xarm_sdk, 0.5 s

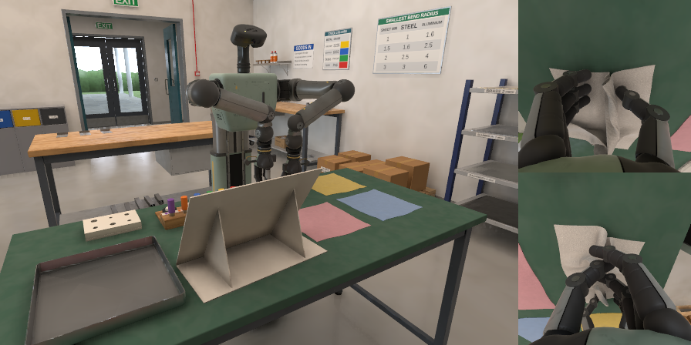R 370 -77 65, -2 1 -100, -100 1 2, 0, tips 0 7 141, 23 -12 141, 0 15 151, -23 -11 141. L 377 72 17, -2 0 -100, 100 -1 -2, 36, tips 0 26 143, 23 -28 146, 0 -28 146, -23 -30 146. Base. Camera 1500 -772 537, -82 49 -30, 51 86 0
right.set_servo_cartesian([370.4, -76.6, 64.6, 178.9, 0.4, -90.4])
right.set_gripper_position(0)
right.move_thumb(0.0, 6.9, 141.3)
right.move_index(23.0, -11.5, 140.6)
right.move_middle(0.0, 15.2, 151.3)
right.move_ring(-23.0, -11.1, 140.8)
left.set_servo_cartesian([377.3, 71.9, 17.3, -178.8, -0.1, 89.4])
left.set_gripper_position(243)
left.move_thumb(0.0, 26.0, 143.3)
left.move_index(23.0, -27.7, 145.7)
left.move_middle(0.0, -27.8, 145.7)
left.move_ring(-23.0, -29.9, 146.2)
base.move(0.0, 0.0, 0.0)

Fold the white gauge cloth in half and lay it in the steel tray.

right.set_servo_cartesian([370.5, -76.6, 64.4, 178.9, 0.4, -90.5])
right.move_thumb(0.0, 19.8, 131.1)
right.move_index(23.0, -10.9, 140.5)
right.move_middle(0.0, -12.6, 139.3)
right.move_ring(-23.0, -10.5, 140.8)
left.set_servo_cartesian([377.5, 72.0, 15.0, -178.6, -0.1, 89.5])
left.set_gripper_position(325)
left.move_thumb(0.0, 34.1, 144.6)
left.move_index(23.0, -32.5, 146.2)
left.move_middle(0.0, -32.6, 146.1)
left.move_ring(-23.0, -31.6, 146.4)
base.move(-0.1, 0.0, 0.0)
